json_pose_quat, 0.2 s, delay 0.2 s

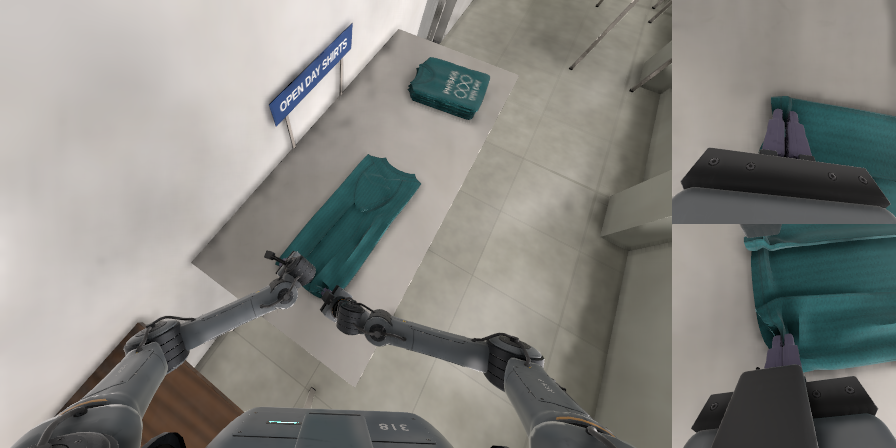R 284 38 822, 37 36 -86, 83 -55 12, 4. L 385 197 822, 26 43 -87, 84 -55 -2, 8. Base. Head 2 69. Camera 216 2 1679, 36 1 -93, 3 -100 0
{"right": {"position": [0.284, 0.038, 0.822], "rotation": [0.073, -0.842, -0.468, -0.258], "gripper": 0.004}, "left": {"position": [0.385, 0.197, 0.822], "rotation": [0.132, -0.851, -0.456, -0.223], "gripper": 0.008}, "base": [0.000, 0.000, 0.000], "head": [0.032, 1.200]}

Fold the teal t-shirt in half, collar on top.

{"right": {"position": [0.287, 0.034, 0.853], "rotation": [0.084, -0.845, -0.465, -0.249], "gripper": 0.006}, "left": {"position": [0.389, 0.195, 0.854], "rotation": [0.131, -0.853, -0.452, -0.224], "gripper": 0.007}}
